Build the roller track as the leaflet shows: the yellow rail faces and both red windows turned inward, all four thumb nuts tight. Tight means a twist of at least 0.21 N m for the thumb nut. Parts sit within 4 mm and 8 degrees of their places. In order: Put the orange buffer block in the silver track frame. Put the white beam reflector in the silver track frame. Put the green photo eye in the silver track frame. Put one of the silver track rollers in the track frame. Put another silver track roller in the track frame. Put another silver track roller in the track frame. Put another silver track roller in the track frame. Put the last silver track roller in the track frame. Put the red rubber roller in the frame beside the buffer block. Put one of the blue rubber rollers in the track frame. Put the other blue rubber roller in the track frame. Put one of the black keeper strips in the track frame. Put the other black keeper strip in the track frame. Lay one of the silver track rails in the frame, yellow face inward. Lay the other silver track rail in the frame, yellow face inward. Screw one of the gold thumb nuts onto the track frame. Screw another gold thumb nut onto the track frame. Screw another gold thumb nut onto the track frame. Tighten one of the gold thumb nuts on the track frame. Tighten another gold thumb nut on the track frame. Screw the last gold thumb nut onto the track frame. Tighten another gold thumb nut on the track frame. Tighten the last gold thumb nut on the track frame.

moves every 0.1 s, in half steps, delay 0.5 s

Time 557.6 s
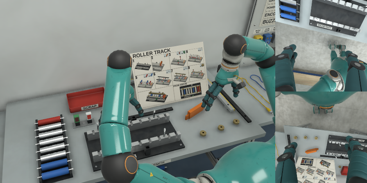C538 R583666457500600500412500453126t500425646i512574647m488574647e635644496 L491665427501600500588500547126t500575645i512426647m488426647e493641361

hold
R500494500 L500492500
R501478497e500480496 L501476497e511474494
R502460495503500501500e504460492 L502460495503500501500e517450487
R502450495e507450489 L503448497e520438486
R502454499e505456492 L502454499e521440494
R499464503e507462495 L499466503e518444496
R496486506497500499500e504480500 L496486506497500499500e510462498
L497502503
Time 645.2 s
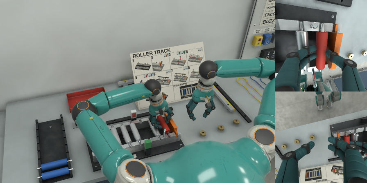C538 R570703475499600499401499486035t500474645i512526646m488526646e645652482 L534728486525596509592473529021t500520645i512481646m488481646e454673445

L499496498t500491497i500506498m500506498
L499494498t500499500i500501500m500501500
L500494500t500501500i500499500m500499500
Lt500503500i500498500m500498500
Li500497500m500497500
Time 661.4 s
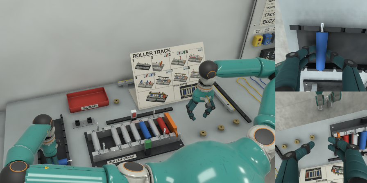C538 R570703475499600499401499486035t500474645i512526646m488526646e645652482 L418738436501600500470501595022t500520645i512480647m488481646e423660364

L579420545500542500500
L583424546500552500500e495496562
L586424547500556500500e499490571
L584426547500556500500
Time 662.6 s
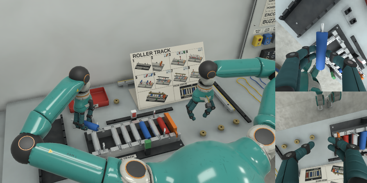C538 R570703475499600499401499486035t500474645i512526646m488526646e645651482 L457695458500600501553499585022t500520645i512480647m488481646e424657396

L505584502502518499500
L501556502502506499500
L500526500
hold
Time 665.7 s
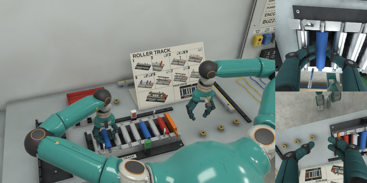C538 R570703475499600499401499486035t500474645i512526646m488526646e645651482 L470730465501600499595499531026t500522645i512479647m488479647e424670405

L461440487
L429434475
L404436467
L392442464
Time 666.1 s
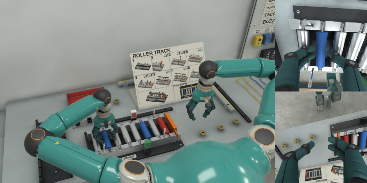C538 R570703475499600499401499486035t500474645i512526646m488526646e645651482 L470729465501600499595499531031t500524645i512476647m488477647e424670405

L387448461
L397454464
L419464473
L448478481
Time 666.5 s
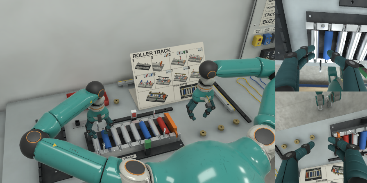C538 R570703475499600499401499486035t500474645i512526646m488526646e645651482 L462718462501600500595499531032t500525645i512476647m488476647e423665398

L476490492
hold
hold
hold
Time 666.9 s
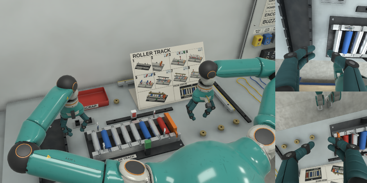C538 R570703475499600499401499486035t500474645i512526646m488526646e645651482 L436705454501600500595499531032t500525645i512476647m488476647e421660381

Rt500498501i500501500m500501500
Rt500490504i500510503m500510503
Rt500475505i500526504m500526504
Rt500463502i500535502m500535502
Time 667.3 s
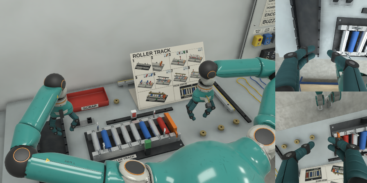C538 R570703475499600499401499486035t500474645i512526646m488526646e645652482 L431703452501600500595499531032t500525645i512476647m488476647e421660379

Rt500463497i500533498m500533498
Rt500475495i500525496m500525496
hold
Ri500506498
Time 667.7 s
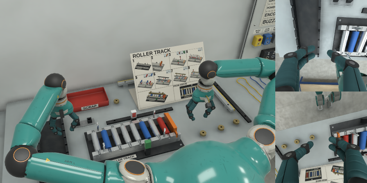C538 R570703475499600499401499486057t500462649i512537650m488537650e645651482 L432703452501600500595499531032t500525645i512476647m488476647e421660380

hold
R495500504t500506500i500495500m500495500
R479498518500498500500t500513500i500488500m500488500
R460494536500492500500t500512500i500489500
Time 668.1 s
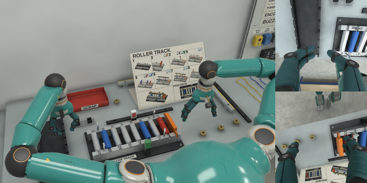C538 R570703475499600499401499486126t500426646i512572647m488572647e645651482 L432703452501600500595499531032t500525645i512476647m488476647e421660380

R438490557500478500500t500509499i500490499m500490499
R420488573500462500500t500506499i500490499m500490499
R414488579500448500500t500505500i500489500m500489500e408508528
R411488581503438501500t500506500i500488500m500488500e406508522
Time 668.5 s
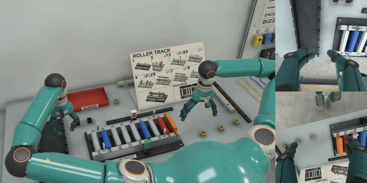C538 R568703476499600499401499485118t500432646i512567647m488567647e643652483 L432703452501600500595499531032t500525645i512476647m488476647e421660380

R411490581503432501500t500507500i500488496m500488497e403506515
R412496580503428501500t500508500i500488492m500488493
R416514578503422501500t500508500i500487485m500487486
R423532569503418501500t500509497i500488488m500488487
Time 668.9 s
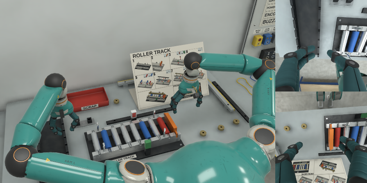C538 R555701488499600498406499465097t500441645i512555647m488555647e632653488 L432703452501600500595500531032t500525645i512476647m488476647e421660380

R434556559503416503500t500509494i500489493m500490492
R447574548503416503500t500509490i500492498m500491497
R463594537503416503500t500512487i500495499m500497499e462546501
R472606528503422503500t500511490i500497499m500496499
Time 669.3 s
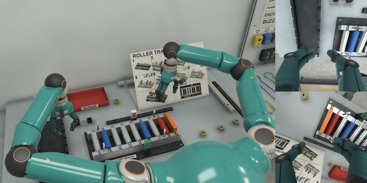C538 R536700506500600498435499424072t500450645i512539641m488539642e611655492 L432703452501600500595500531032t500525645i512476647m488476647e421660380

R483610517503442501500t500508495
R491602510503464501500t500506498i500499500m500498500
R495578504503482501500t500501502
R496550501t500499501
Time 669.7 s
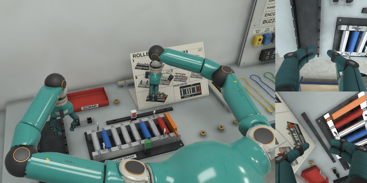C538 R523713517500600498492498400046t500462637i512526631m488526631e593664492 L432703452501600500595499531032t500525645i512476647m488476647e421660380

R498522501t500502500
hold
Rt500503499
hold
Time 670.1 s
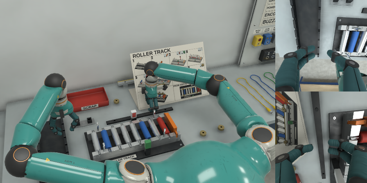C538 R520737521500600500530500405033t500473630i512524631m488524631e589678492 L432703452501600500595499531032t500525645i512476647m488476647e421660380

R500500500
hold
hold
R483504496
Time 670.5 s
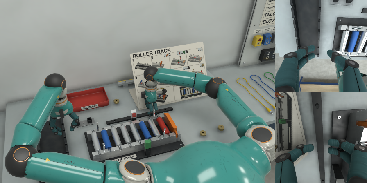C538 R520740521500600500531500405031t500475630i512524631m488524631e589680492 L432703452501600500595499531032t500525645i512476647m488476647e421660379

R464508490
R450512487500498500500
R451514489
R462518491
R476522494t500504500i500496500m500496500
R489518498t500504500i500495500m500495500
R498510501t500504500i500495500m500495500
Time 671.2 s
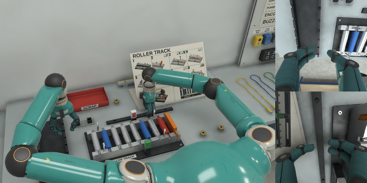C538 R515741519500600500531500405031t500475630i512524631m488524631e582681490 L432703452501600500595499531032t500525645i512476647m488476647e421660380

Rt500503500i500495500m500495500
Ri500496500m500495500
Rt500503500i500496501
Rt500504500i500496501m500496501
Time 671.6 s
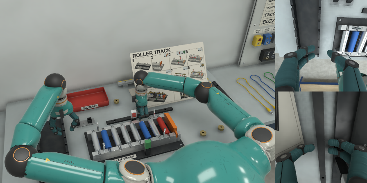C538 R508745517500600500531500405027t500477630i512521630m488521630e576683487 L432703452501600500595499531032t500525645i512476647m488476647e421660380

Rt500504500i500496501m500500501
Rt500501498i500499499m500499499
Rt500502497i500498498m500498498
Rt500504498i500496498m500496498
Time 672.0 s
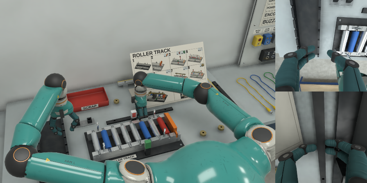C538 R507745517500600500531500405018t500481630i512516630m488516630e576683487 L432703452501600500595499531032t500525645i512476647m488476647e421660380

Ri500497499m500496499
Rt500503499
Rt500503499
R501502502i500497499
R500484500e501482502
R502456499
R500418496
R500392487t500505498i500496499m500496498
R498382473
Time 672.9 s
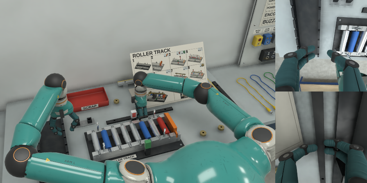C538 R507745518500600500531500405014t500483629i512514630m488514630e576683487 L432703452501600500595499531032t500525645i512476647m488476647e421660380

R495384459
R491400437t500507497i500495498m500495498e501440491
R489420412e501446491
R487454392t500508496i500494497m500494497
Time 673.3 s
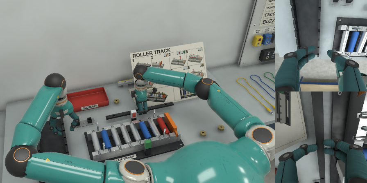C538 R507730516500600500531500405014t500483630i512514630m488514630e577674488 L432703452501600500595499531032t500525645i512476647m488476647e421660380

R487486381
R487508379t500509495i500492497m500492497
R485522380497500499500e482502492 L500500500
R484530382t500510494i500492496m500492496e474504488
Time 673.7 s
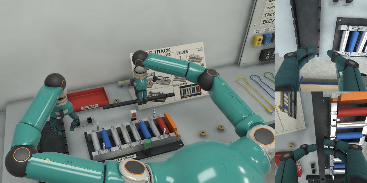C538 R505708503500600501531501405013t500483630i512514631m488514631e578662486 L432703452501600500595499531032t500525645i512476647m488476647e421660380

R485532390
R491534420
R495528453
R497518480
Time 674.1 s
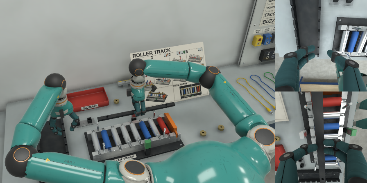C538 R503708477500600500531500405013t500483631i512513631m488513631e576661485 L432703452501600500595499531032t500525645i512476647m488476647e421660379

hold
R500500500
hold
hold
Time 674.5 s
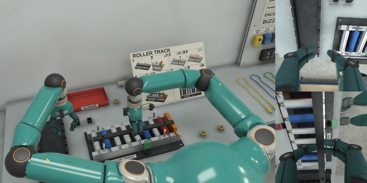C538 R500715459500600500531500405013t500483631i512513631m488513631e571663483 L431703452501600500595499531032t500525645i512476647m488476647e421660380

hold
R501502502504502499500
R503506501506502498500
R502510499
R502510499
R500510500
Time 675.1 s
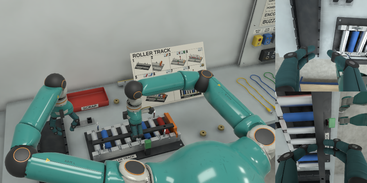C538 R500716458500600499531499405013t500483631i512513631m488513631e571664483 L432703452501600500595499531032t500525645i512476647m488476647e421660380

R500508500
R500510500
R500510500
hold
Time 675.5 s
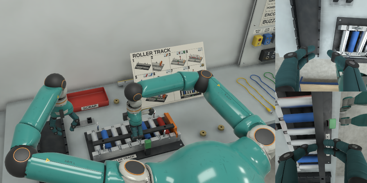C538 R501718459501600502530501405013t500483631i512513631m488513631e570664483 L432703452501600500595499531032t500525645i512476647m488476647e421660380

hold
hold
R500500500502500499500
R500502500
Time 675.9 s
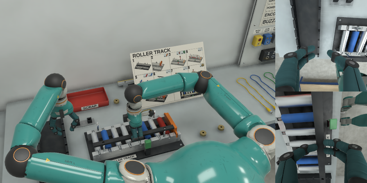C538 R501719459501600502531502405013t500483631i512513631m488513631e570665483 L432703452501600500595499531032t500525645i512476647m488476647e421660380

R500504500
R500508500
R500510500
R500510500
R500508500
R500508500
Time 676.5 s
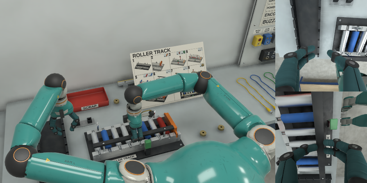C538 R501720459501600503531502405013t500483631i512513631m488513631e570665483 L432703452501600500595499531032t500525645i512476647m488476647e421660380

R500506500
hold
hold
hold
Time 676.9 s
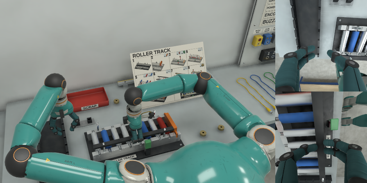C538 R501722459501600503531502405013t500483631i512513631m488513631e570666483 L432703452501600500595499531032t500525645i512476647m488476647e421660380

R500506500
R500514500
R500518500
R500518500
R500518500
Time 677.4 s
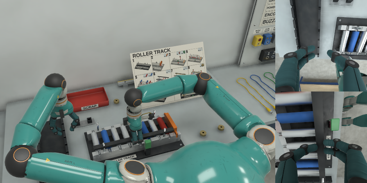C538 R501723459501600503531502405013t500483631i512513631m488513631e570667483 L432703452501600500595499531032t500525645i512476647m488476647e421660380

R500518500e500504500
R500518500e500502500
R500514500
R500510500
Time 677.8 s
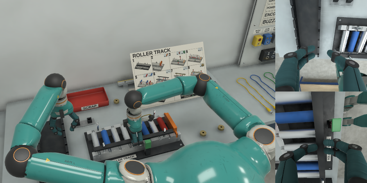C538 R501726459501600503531502405013t500483631i512513631m488513631e570669484 L432703452501600500595499531032t500525645i512476647m488476647e421660380

hold
hold
R500504500t500508495i500494496m500494497
Rt500503499i500498499m500498499
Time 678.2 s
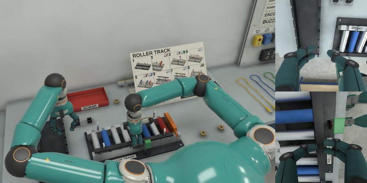C538 R501731458501600503531502405013t500483631i512513631m488513631e570670484 L432703452501600500595499531032t500525645i512476647m488476647e421660379

Rt500499500i500501500m500501500
Rt500497500i500502500m500502500
Rt500496500i500504500m500504500
Rt500495500i500505500m500505500
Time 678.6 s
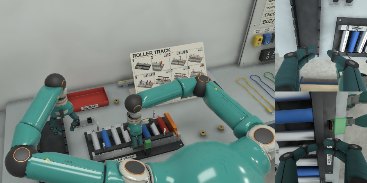C538 R501731458501600503531502405013t500483630i512513631m488513631e570670484 L432703452501600500595499531032t500525645i512476647m488476647e421660379

Rt500494500i500509500m500508500
Rt500496499i500507500
hold
hold
R500480500
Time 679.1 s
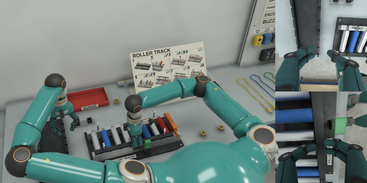C538 R501731458501600503531502405019t500480630i512516631m488516631e570671484 L432703452501600500595499531032t500525645i512476647m488476647e421660380

R500462500
R500462500496504501500
R501472502494508502500t500501500
R501486502
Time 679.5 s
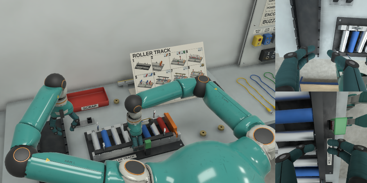C538 R501731458501600503531502405031t500475629i512523631m488523631e570671484 L432703452501600500595499531032t500525645i512476647m488476647e421660379

R500496500498502501500
hold
R500500500
hold
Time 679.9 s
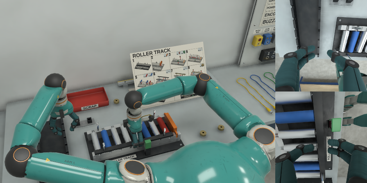C538 R501725458501600501529501404031t500475629i512524631m488523631e571668484 L432703452501600500595499531032t500525645i512476647m488476647e421660379

Rt500494506i500506505m500506505
Rt500480515i500521514m500522514
Rt500461516i500538516m500539516
Rt500463510i500542509m500542509
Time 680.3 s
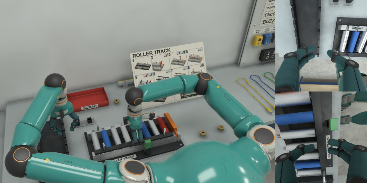C538 R501724458500600500527500404030t500476629i512524631m488523631e571668484 L432703452501600500595499531032t500525645i512476647m488476647e421660379

Rt500471501
Rt500485498m500513498
Rm500504499
hold
R500496500t500505500i500496500m500496500
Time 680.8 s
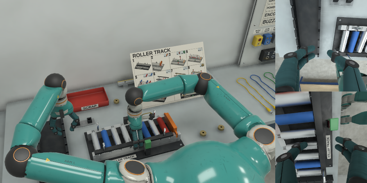C538 R501724459500600500527500404090t500446647i512554648m488554647e571668484 L432703452501600500595499531032t500525645i512476647m488476647e421660379

R503474501t500513500i500488500m500488500
R509448507500504500500t500512500m500488500
R531426525500514500500t500509500i500490499m500489500
R555420545500526500500t500506500i500490499m500489500e560452518
R580444564500538500500t500505500i500489500m500489500e587462527
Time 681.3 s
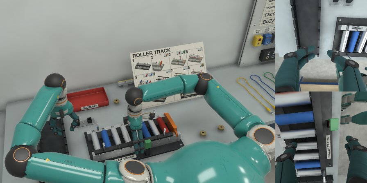C538 R501723459500600500527500404126t500425645i512573647m488574646e571668484 L432703452501600500595499531032t500525645i512476647m488476647e421660379

R593474576500546500500t500505500i500488500m500489500
R599502582499546498500t500506500i500488500m500489500
R599516582499542498500t500507500i500489500m500488500
R599522582499540498500t500508500i500488500m500488500
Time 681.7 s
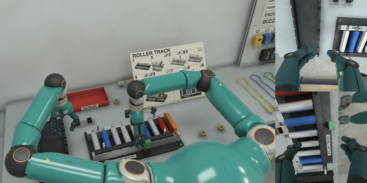C538 R505711462500600500520500402102t500440646i512559647m488559647e578660486 L431703452501600500595499531032t500525645i512476647m488476647e421660379

R601524582500538500500t500509500i500488500m500488500e609512506
R600524580500538500500t500509500i500488500m500488500e602510498
R599524580499540498500t500509500i500495500m500495500e595512492
R599522582499540498500t500509500i500496500m500495500e589510486
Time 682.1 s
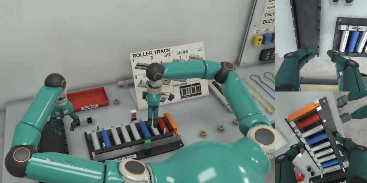C538 R523706477499600500491500400084t500445646i512546647m488547647e596659491 L432703452501600500595499531032t500525645i512476647m488476647e421660379

R599524582500538500500t500511500
R599522580502538499500t500501499i500497499
R599524580501540497500t500506499i500493499m500494499
R599522582500540500500t500502500i500499500m500499500
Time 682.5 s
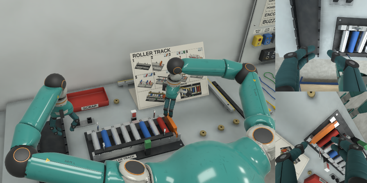C538 R547712497499600499459499409057t500457646i512531647m488531647e624663493 L432703452501600500595499531032t500525645i512476647m488476647e421660379

R599524582500538500500t500509499i500497500m500496499e546504481
R599524580502538499500t500503500i500503500m500503500
R597522581502538499500i500502500
R597522581500536500500
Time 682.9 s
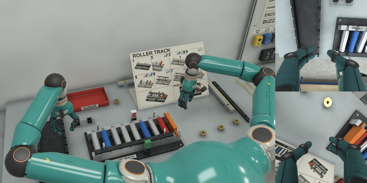C538 R566716512499600499437499422045t500466646i512529647m488528647e637665490 L432703452501600500595499531032t500525645i512476647m488476647e421660379

R597526581500532500500m500501500
R596530579502524499500
R589532573502516499500e491514505
R565532553502510499500
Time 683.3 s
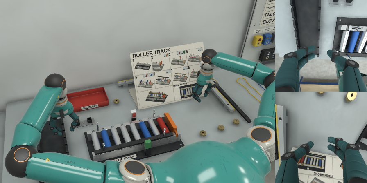C538 R591722532500600499415499447037t500471645i512526646m488526646e649668485 L432703452501600500595499531032t500525645i512476647m488476647e421660380

R535532532
R514522514
hold
hold
